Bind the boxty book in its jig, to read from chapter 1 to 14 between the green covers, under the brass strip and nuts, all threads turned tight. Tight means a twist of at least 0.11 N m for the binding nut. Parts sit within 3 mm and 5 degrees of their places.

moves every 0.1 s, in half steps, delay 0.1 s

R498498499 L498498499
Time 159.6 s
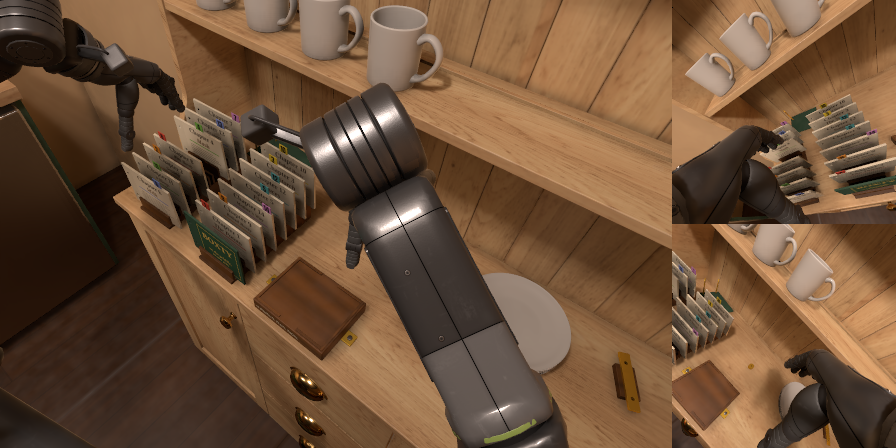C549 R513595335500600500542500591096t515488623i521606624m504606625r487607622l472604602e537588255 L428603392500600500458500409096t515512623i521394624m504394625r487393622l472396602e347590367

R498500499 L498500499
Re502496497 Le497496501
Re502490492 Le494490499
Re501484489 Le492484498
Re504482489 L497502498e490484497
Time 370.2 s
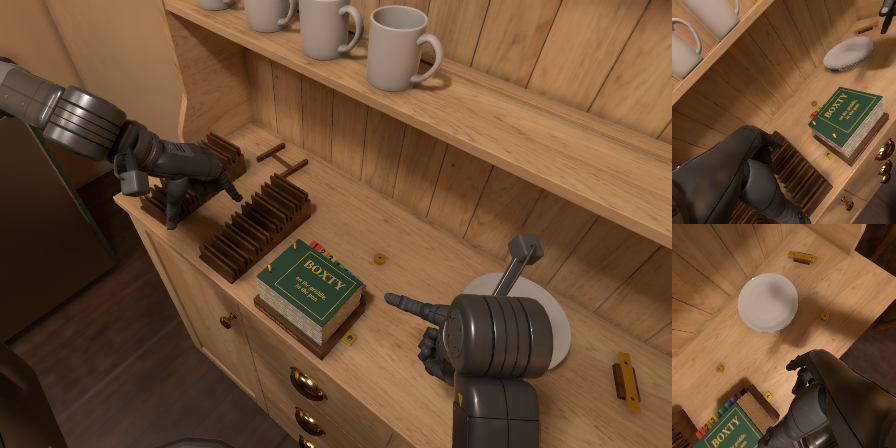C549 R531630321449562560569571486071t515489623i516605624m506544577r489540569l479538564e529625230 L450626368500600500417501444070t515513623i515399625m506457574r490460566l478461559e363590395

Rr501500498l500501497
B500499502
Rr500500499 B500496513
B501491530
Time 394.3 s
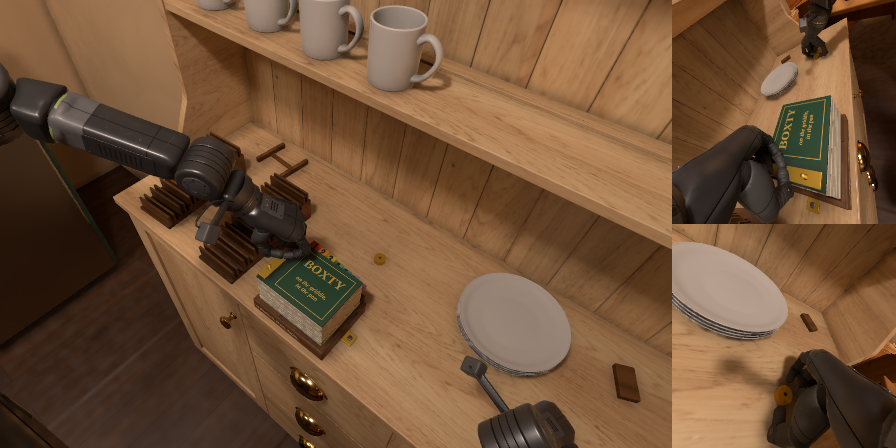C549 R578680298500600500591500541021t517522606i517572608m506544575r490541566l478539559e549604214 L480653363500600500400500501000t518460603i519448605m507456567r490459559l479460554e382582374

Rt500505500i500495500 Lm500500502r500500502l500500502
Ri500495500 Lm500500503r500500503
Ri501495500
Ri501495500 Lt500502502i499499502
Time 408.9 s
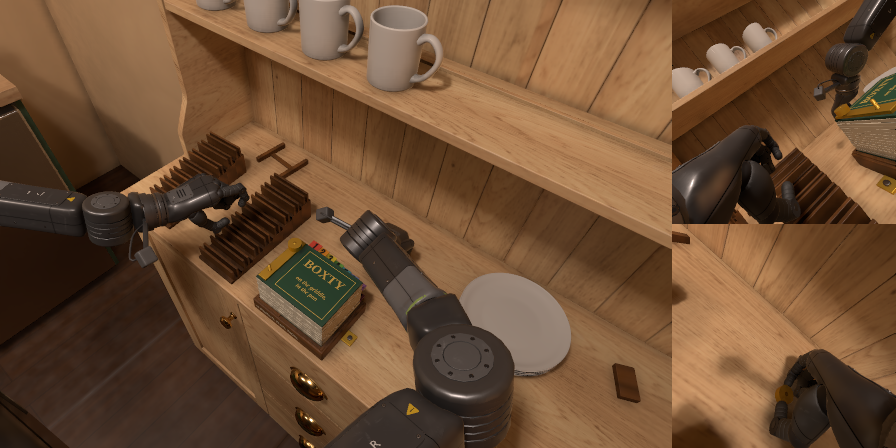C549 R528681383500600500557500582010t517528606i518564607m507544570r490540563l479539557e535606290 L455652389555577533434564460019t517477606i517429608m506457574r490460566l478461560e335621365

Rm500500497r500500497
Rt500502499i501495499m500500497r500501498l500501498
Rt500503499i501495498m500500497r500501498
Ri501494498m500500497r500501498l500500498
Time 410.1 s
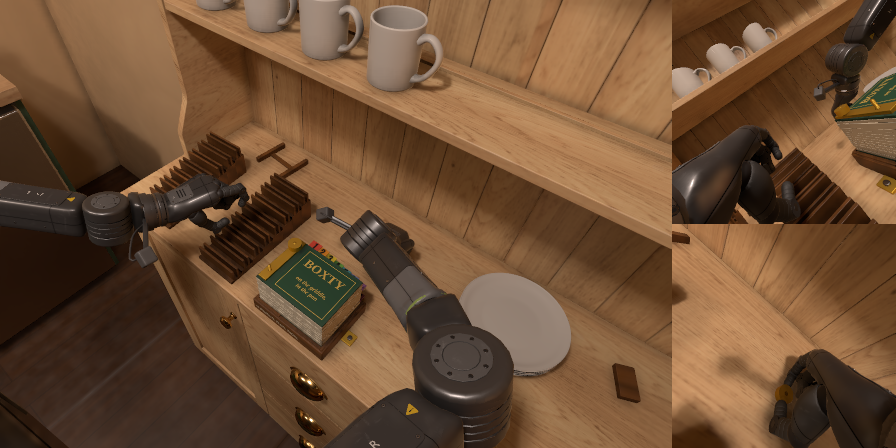C549 R528680383500600500557500582010t518529606i518564608m507545563r490542556l478542551e535606290 L455653389555577533434564460019t517477606i517429608m506457574r490460566l478461560e335621365

R498458496t499501500i501495498r500501500
R493444492t499500500i501496498m500500501r500500501l501499501
R478432478500498500500m500499502r500499502l501499502
R460424466m500499503r500499502
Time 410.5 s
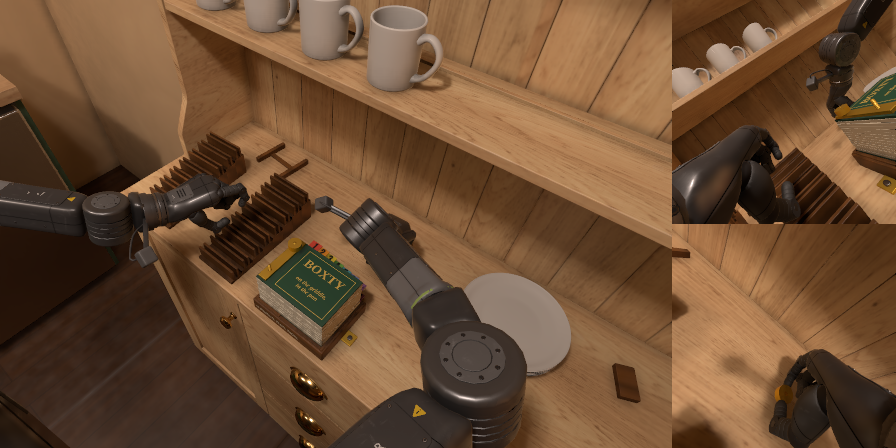C549 R526670381500600500556500583011t518528607i518564608m507545564r490542557l479541552e536600288 L455652389555577533434564460019t517477606i517429608m506457574r490460566l478461560e335621365

R448416457499496502500t499501499r500500502l500499502
R443414454499496502500t499502499i501495498
R439416449500496500500l501500500
R433424448500496500500t500503498i501494497m500501499r500500498l500501499
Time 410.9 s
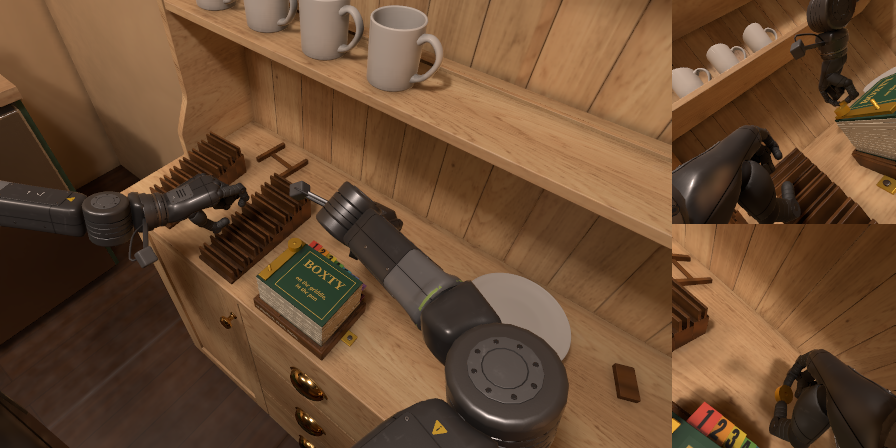C549 R514653372500600501554499584010t518528607i518564608m507544566r490542559l478541554e539590282 L455652389555577533434564460019t517477606i517429608m506457574r490460566l478461560e335621365

R424434448499494502500t500504498i501493497m500501498r500501498l500501498
R416446445499492502500r500501498
R407466445499490502500i501492496m500500498r500501498
R402484447499490502500t499504498l500500499e478472518
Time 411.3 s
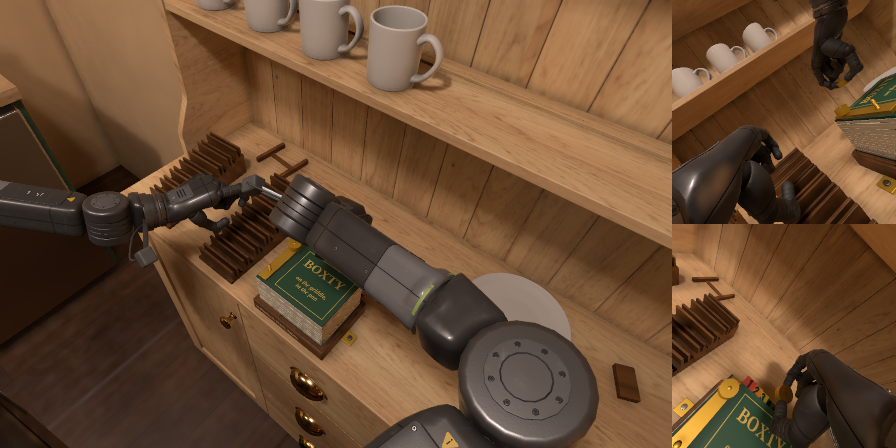C549 R498642362500600501550499587010t518529606i518564608m507545564r490543557l478542552e538583280 L455652389555577533434564460019t517477606i517429608m506457574r490460566l478461560e335621365

R398500454498490499500e473480531
R405510465498488499500e469488538
R426520485499488502500t499503499i501493497e474506538
R452522503499492502500t499503498e480512532
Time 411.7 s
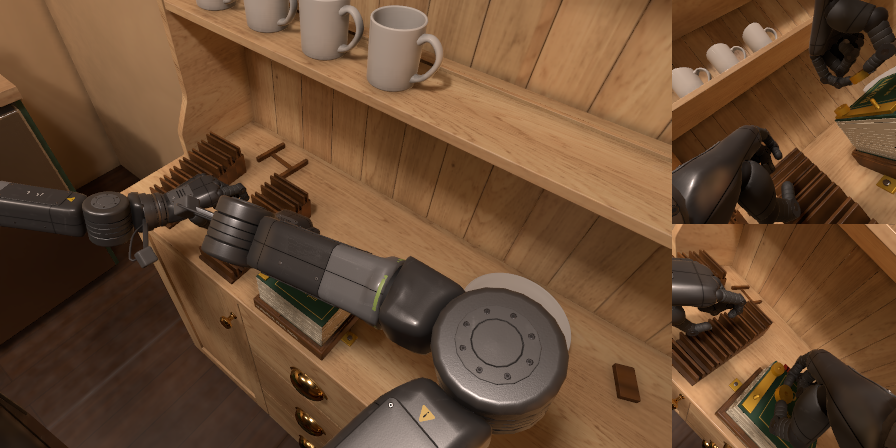C549 R478644355500600500542500591010t518529606i518564608m507545563r490543556l478542551e532581287 L455652389555577533434564460019t517477606i517429608m506457574r490460566l478461560e335621365

R478516506499496502500e486508520
R495506502t499501499i501495497e496506507
Rt499500500i501495498m500500501r500499501l501500501
Rm500500502r500499502l501499502
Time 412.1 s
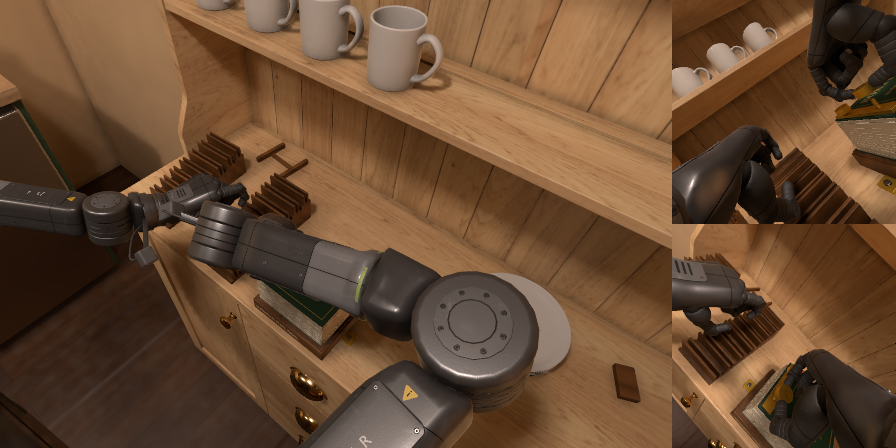C549 R475647356499600500541501591010t518529607i518564608m507545563r490543556l478542551e531582290 L455653389555577533434564460019t517477606i517429608m506457574r490460566l478461560e335621365

Rt499500499m500499503r500499503
R499504497t499501499i501496498
R497508498
R499506497
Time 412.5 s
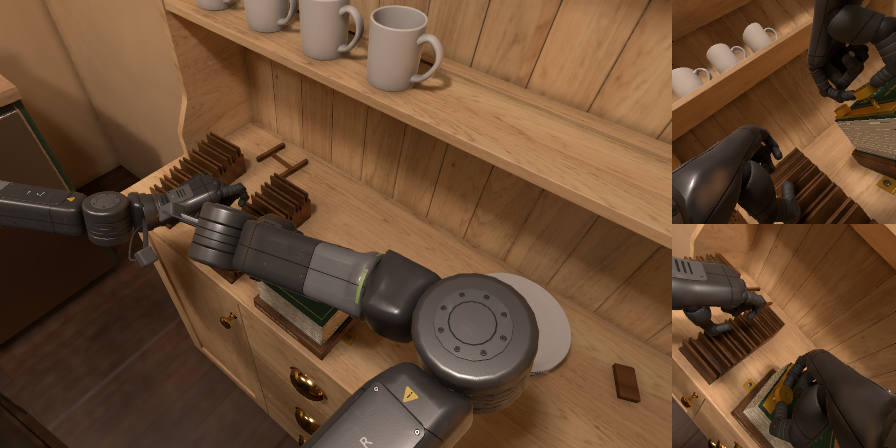C549 R475648356499600500541501591010t517528607i518563608m507544566r490542559l478541553e531583291 L455652389555577533434564460019t517477606i517429608m506457574r490460566l478461560e335621365

R499502497
R502502497
R500504496
R502506497
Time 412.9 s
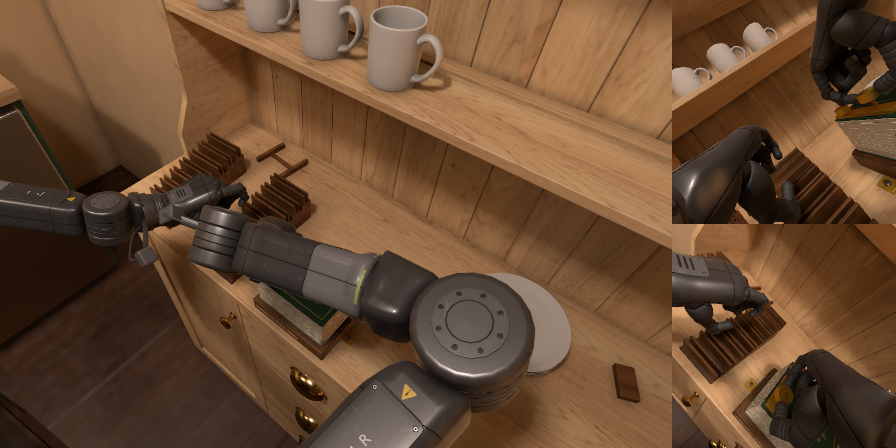C549 R475649356499600500541501591010t517528607i518563608m507544566r490542559l478541553e531583291 L455652389555577533434564460019t517477606i517429608m506457574r490460566l478461560e335621365

R499506497
hold
Rt500502499l500500501
Ri500495498l501500500
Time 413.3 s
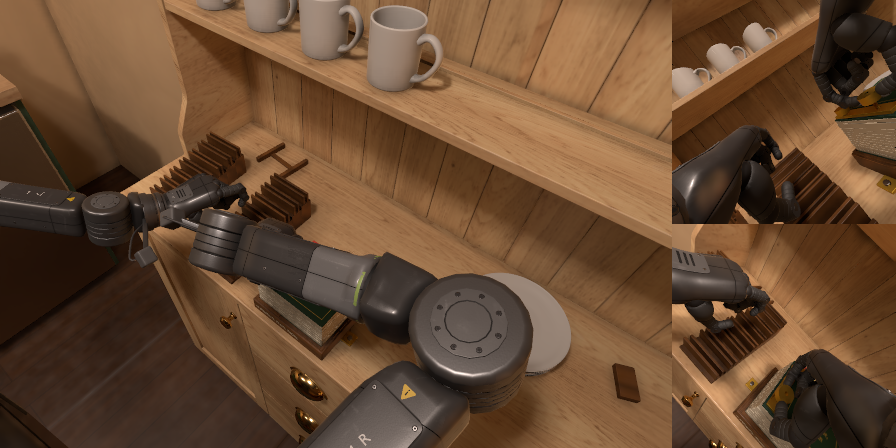C549 R475650356499600500541500591010t517528606i518563608m507544566r490542559l478541553e531584291 L455652389555577533434564460019t517477606i517429608m506457574r490460566l478461560e335621365

Rt500503499m500501498r500501499l500501499
Rt500504498i501493497r500501498l500501498
R502496497m500501498
R502492497m500500498r500500498
